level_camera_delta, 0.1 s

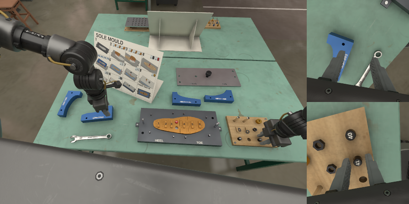R 538 680 200, 0 100 0, -6 0 -100, 28. L -217 567 311, 0 100 0, 25 0 -97, 48. Base. Head 9 59. Camera 1515, 0 85 52, 100 0 0

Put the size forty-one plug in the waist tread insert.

R500501500500500500472 L500500500500500500500 B500500500 E500500
